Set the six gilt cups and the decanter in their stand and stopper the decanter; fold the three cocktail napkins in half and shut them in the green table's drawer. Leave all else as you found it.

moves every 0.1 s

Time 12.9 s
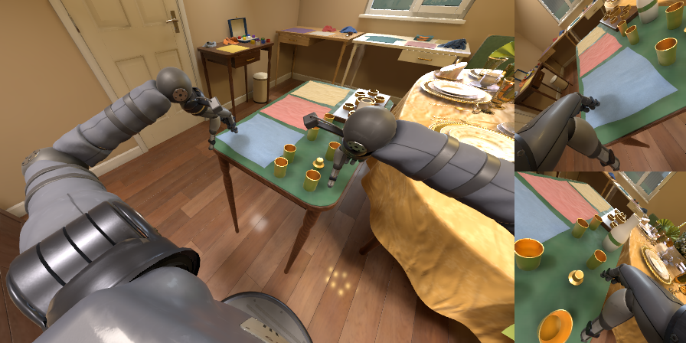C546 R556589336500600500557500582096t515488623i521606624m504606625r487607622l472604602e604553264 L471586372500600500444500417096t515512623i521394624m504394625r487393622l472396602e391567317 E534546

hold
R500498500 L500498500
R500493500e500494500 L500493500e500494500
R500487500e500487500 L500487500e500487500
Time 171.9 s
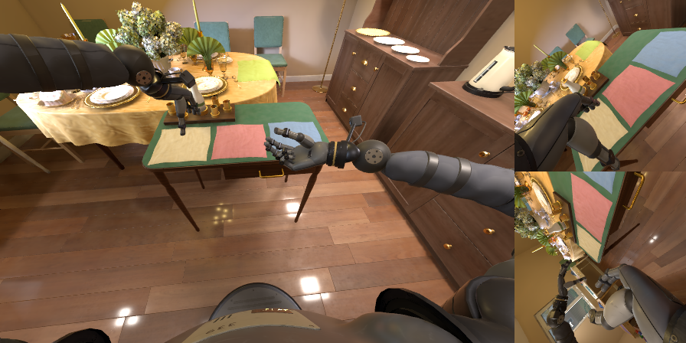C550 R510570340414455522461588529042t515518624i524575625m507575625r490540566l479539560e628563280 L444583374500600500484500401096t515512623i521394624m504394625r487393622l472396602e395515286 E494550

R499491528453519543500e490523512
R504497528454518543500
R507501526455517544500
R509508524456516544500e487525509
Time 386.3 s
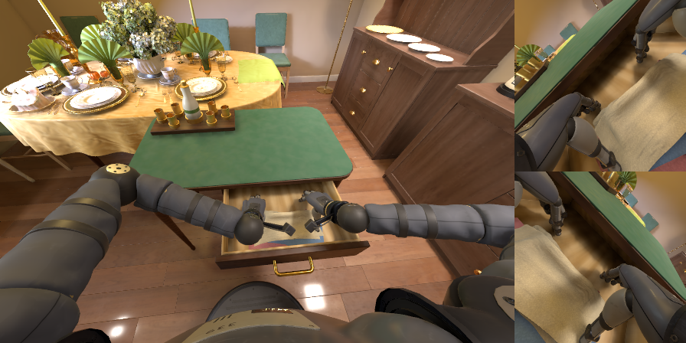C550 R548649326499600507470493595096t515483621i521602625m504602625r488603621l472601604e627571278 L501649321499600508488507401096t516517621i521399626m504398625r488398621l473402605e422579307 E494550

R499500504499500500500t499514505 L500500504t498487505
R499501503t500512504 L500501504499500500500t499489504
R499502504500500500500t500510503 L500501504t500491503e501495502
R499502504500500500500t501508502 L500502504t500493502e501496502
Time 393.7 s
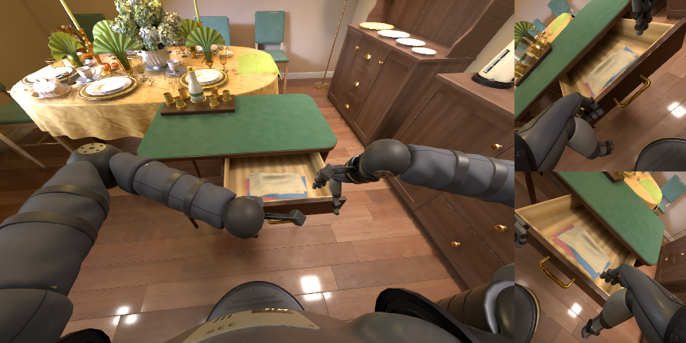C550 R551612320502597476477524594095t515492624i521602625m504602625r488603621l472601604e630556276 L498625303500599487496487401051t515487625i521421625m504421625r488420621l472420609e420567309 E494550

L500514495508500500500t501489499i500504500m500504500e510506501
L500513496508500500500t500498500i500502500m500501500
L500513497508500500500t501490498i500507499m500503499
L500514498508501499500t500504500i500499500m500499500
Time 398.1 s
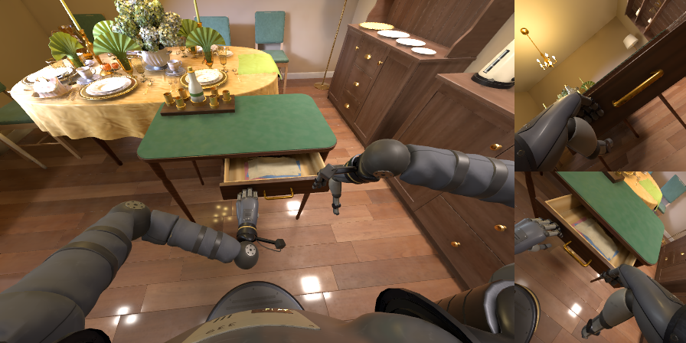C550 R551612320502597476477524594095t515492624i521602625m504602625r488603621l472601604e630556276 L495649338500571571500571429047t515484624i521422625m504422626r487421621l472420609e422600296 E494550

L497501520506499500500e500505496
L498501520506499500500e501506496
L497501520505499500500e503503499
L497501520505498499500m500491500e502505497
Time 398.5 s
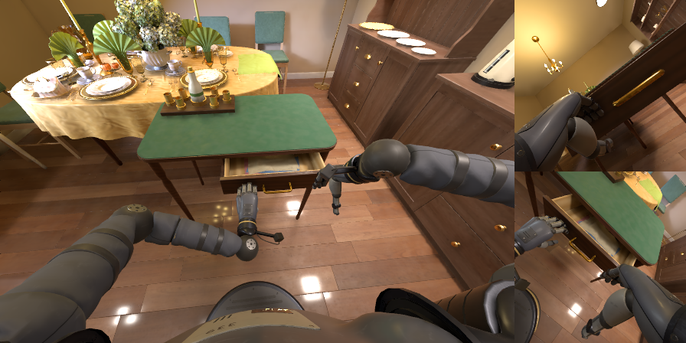C550 R551612320502597476477524594095t515492624i521602625m504602625r488603621l472601604e630556276 L494650346499564577500577436047t515484624i521422625m504422626r487421621l472420609e423602294 E494550

L497500520504498499500e501508494
L497500519502498500500e501504497
L497500519501498500500
L498500519
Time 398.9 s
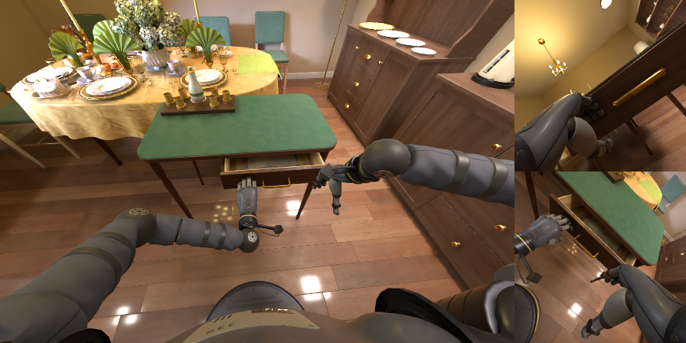C550 R551612320502597476477524594095t515492624i521602625m504602625r488603621l472601604e630556276 L494650353497561579502580439047t515484624i521422625m504422625r487421621l472420609e424604293 E494550

L497500519501498500500m499491501
L497500519
L497500519500498500500m499491502
L497500519500498500500
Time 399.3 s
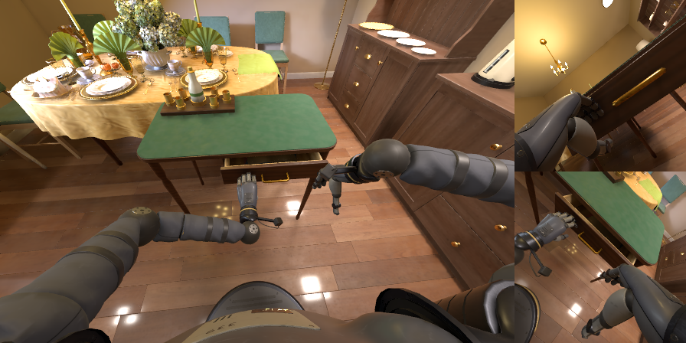C550 R551612320502597476477524594095t515492624i521602625m504602625r488603621l472601604e630556276 L493650360495560580503580440047t515484624i521422625m504422625r487421621l472420609e426604294 E494550

L497500518501498499500
L497500518501498499500m499492502
L497500516500498500500e506496505
L497500513
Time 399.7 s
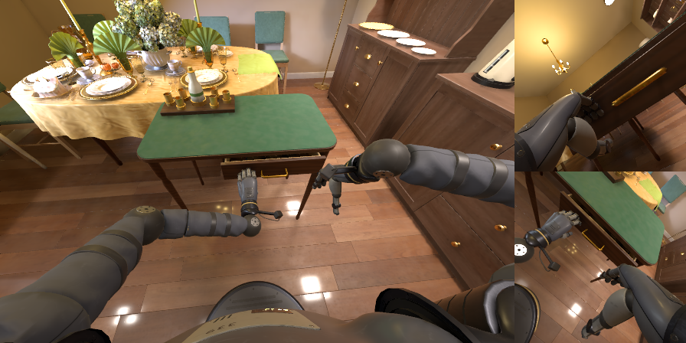C550 R551612320502597476477524594095t515492624i521602625m504602625r488603621l472601604e630556276 L493650366493559581505581442047t515484624i521422625m504421625r487421621l472420609e429604295 E494550

L497500511
L497499511m498493501
L497500512
L496500512
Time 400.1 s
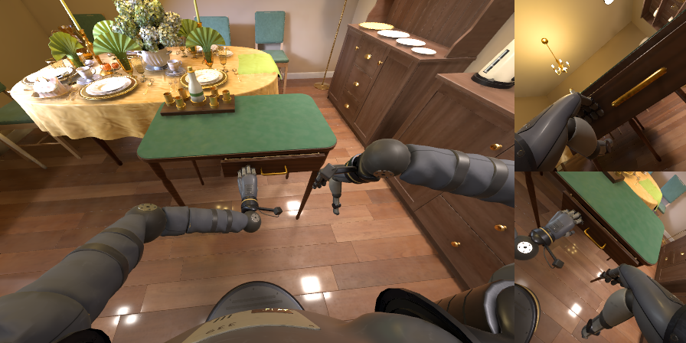C550 R551612320502597476477524594095t515492624i521602625m504602625r488603621l472601604e630556276 L493650369493559581505581442047t515484624i521423625m504421625r487421621l472420609e430603296 E494550

L496500511m499493502
L497500511
L497500511
L497500511m499494501
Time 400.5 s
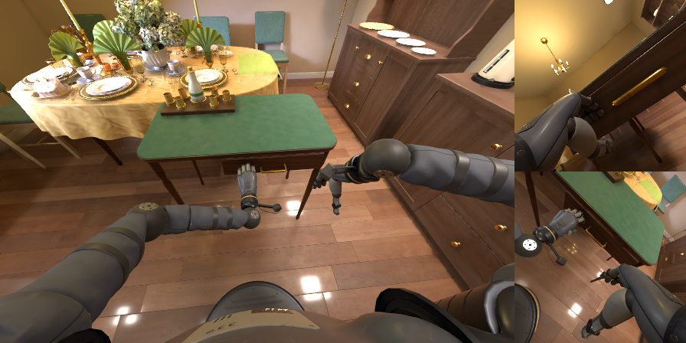C550 R551612320502597476477524594095t515492624i521602625m504602625r488603621l472601604e630556276 L492650372493558581505581442047t515484624i521422625m504421626r487421621l472420609e430603296 E494550

hold
hold
hold
L497500505
L497500507
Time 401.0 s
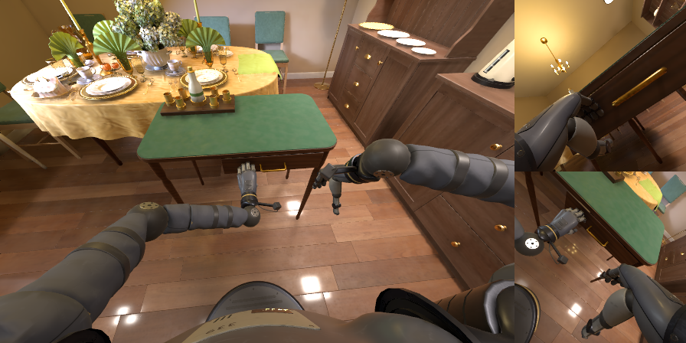C550 R551612320502597476477524594095t515492624i521602625m504602625r488603621l472601604e630556276 L492650374493558581505581442047t515484624i521423625m504422625r487421621l472420609e431602296 E494550

L497500508
L497500507
L497500507
L497500507m500494501
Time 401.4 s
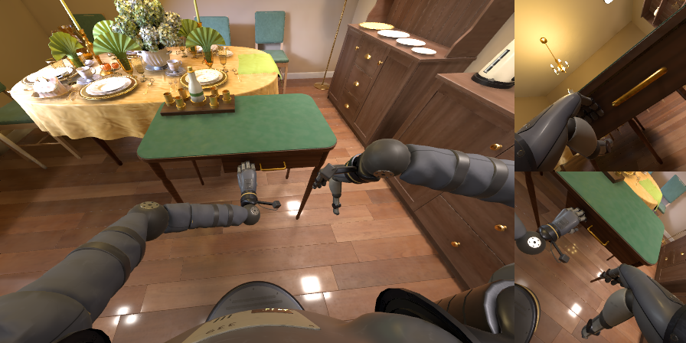C550 R551612320502597476477524594095t515492624i521602625m504602625r488603621l472601604e630556276 L492650375493558581505581442047t515484624i521423625m504422625r487421621l472420609e431602296 E494550

L497500507
L497500507m500494502
L498500507i500499500
L498500507i500498500
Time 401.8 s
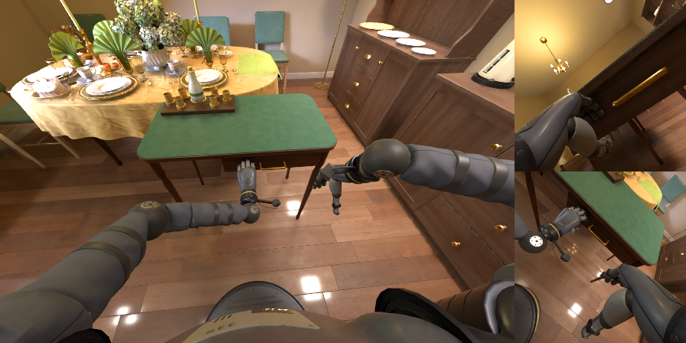C550 R551612320502597476477524594095t515492624i521602625m504602625r488603621l472601604e630556277 L492650377493558581505581442046t515484624i521424625m504423625r487421621l472420609e432602297 E494550

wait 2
Li501496501m499491502
hold
Li501495501
Lm499490501
Li500494500m499490501
Lm499490502
Lt500504500i500490500m499486501r500497500l500497500
L498501502t500512500i501480499m500476500r500488500l500489500e500497502
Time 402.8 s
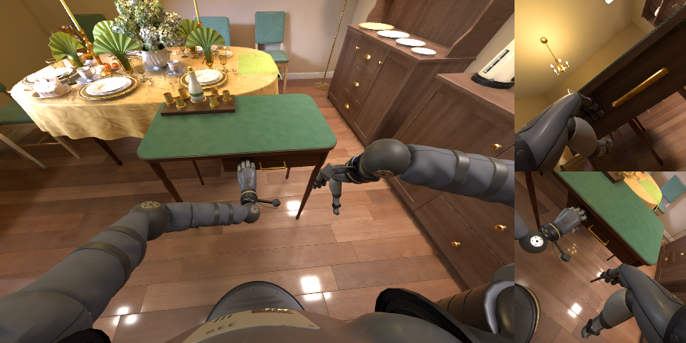C550 R551612320502597476477524594095t515492624i521602625m504602625r488603621l472601604e630556277 L492650377493558581505581442046t515485624i521424625m504423625r487421621l472419609e432602297 E494550

L498501496t500520500i501469498m500464498r500483500l500483497e498497501
L499498492t500520500i500467496m500463497r500481500l500484495
L499497490i500472494m500465494r500487500
L499498489i500482494m500474494
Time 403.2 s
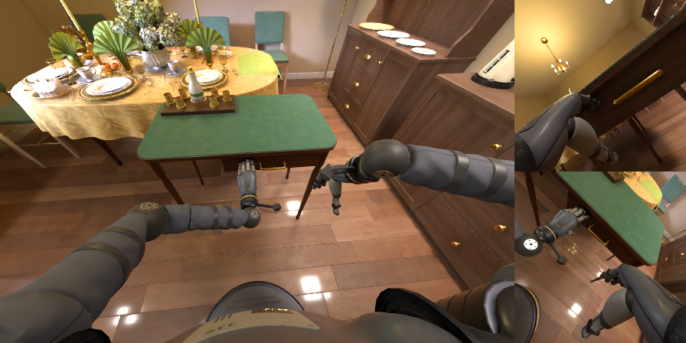C550 R551612320502597476477524594095t515492624i521602625m504602625r488603621l472601604e630556277 L492650372493558581505581442096t515507624i521390622m504391624r487400622l472400605e430603296 E494550

L499499486i500500501m500484495l500498499
L499498483i500510504m500503501
L497497481498501500500i500512505m500518505
L494496478496501500500m500520505e483496499
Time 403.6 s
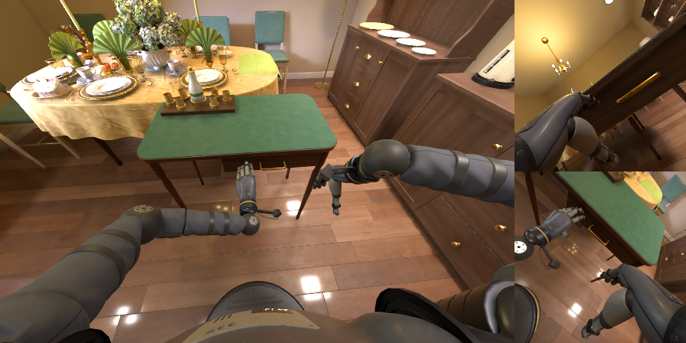C550 R551613320502597476477524594095t515492624i521602625m504602625r488603621l472601604e630556276 L491650365493560580505580441096t515508624i521395624m504384622r487398622l472398604e426603294 E494550

L491495476495501500500e480494499
L491494475495502499500m500506501e479495497
L490494475496502499500e479496496
L490494474496502500500e480496495
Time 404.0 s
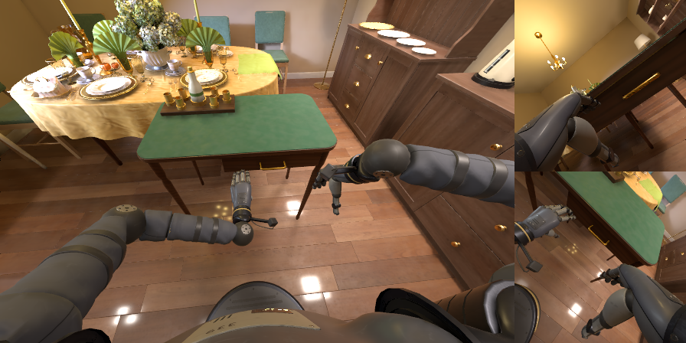C550 R551612320502597476477524594095t515492624i521602625m504602625r488603621l472601604e630556276 L487647354496565576504576435096t515508624i521398625m504397625r487398622l472398604e417601293 E494550

L490493474495502500500e481495494
L490493475495502500500e481495494
L490494475495502500500e482496494
L491494476495502500500e484496494
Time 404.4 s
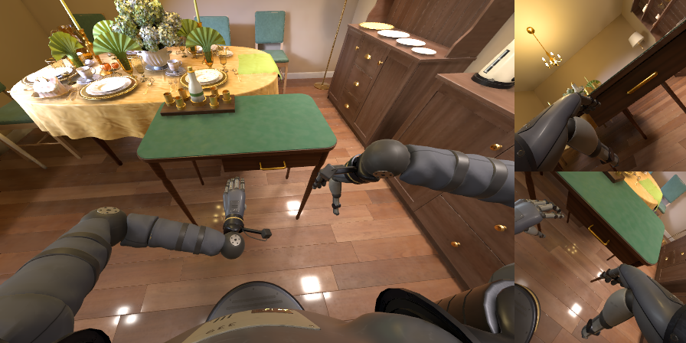C550 R551612320502597476477524594095t515492624i521602625m504602625r488603621l472601604e630556276 L483644342498571571502571429096t515508624i521398625m504398625r487398622l472398604e409599290 E494550

L491494477496502500500e485496494
L493496482497501500500
L495497488498501500500
L497498494
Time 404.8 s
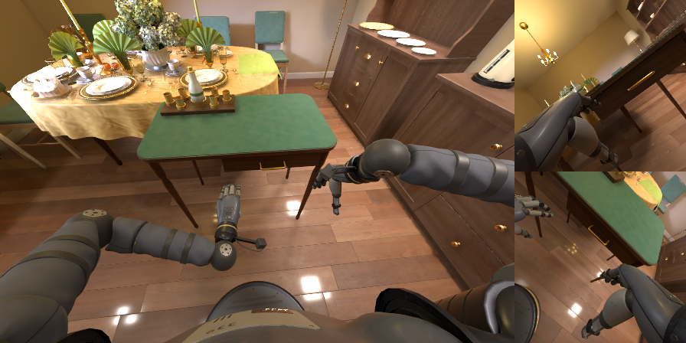C550 R551612320502597476477524594095t515492624i521602625m504602625r488603621l472601604e630556276 L480642334500574567500567426096t515508624i521398625m504398625r487398622l472398604e403598288 E494550

hold
hold
hold
hold
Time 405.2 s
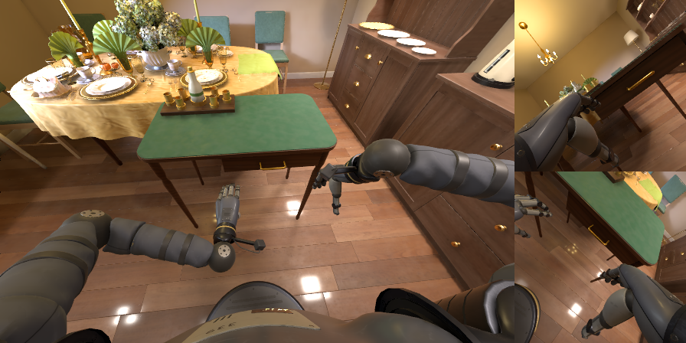C550 R551612320502597476477524594095t515492624i521602625m504602625r488603621l472601604e630556276 L480642333500574567500567426096t515508624i521398625m504398625r487398622l472398604e403598288 E494550

hold
hold
hold
hold
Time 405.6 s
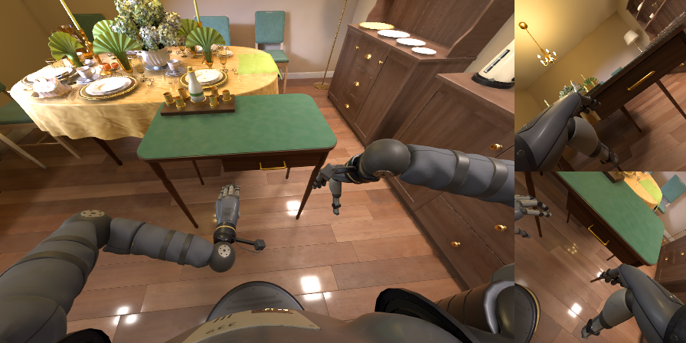C550 R551612320502597476477524594095t515492624i521602625m504602625r488603621l472601604e630556276 L480642333500574567500567426096t515508624i521398625m504398625r487398622l472398604e403598288 E494550

done
